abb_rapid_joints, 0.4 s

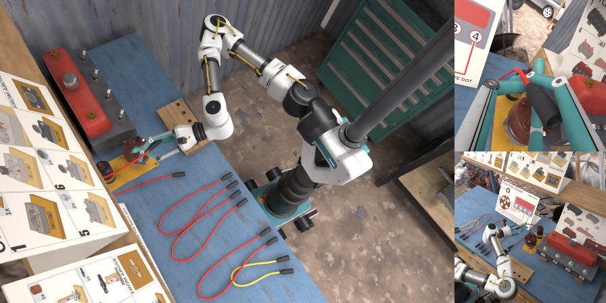R joints 94 73 -79 140 -155 81 -10, 616 -292 207, 94 -19 -29, -19 -98 0, 38, tips 0 19 191, -15 -21 190, 32 -3 186. Torso joints 275. Camera 664 140 1218, -29 -28 -91, -87 47 13
MoveAbsJ [94.4,72.9,-79.5,140.1,-155.1,81.2,-9.6], vmax, fine, tool0;
g_MoveTo 38.4;
Set_thumb [0.0,18.8,191.0];
Set_index [-15.0,-21.4,189.5];
Set_middle [31.7,-3.4,186.1];
Set_torso [275.1];

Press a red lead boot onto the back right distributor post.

MoveAbsJ [92.8,53.9,-78.3,136.1,-150.6,105.0,-1.3], vmax, fine, tool0;
g_MoveTo 22.5;
Set_thumb [0.0,15.1,193.0];
Set_index [-18.5,-10.5,190.9];
Set_middle [18.9,-10.8,190.9];
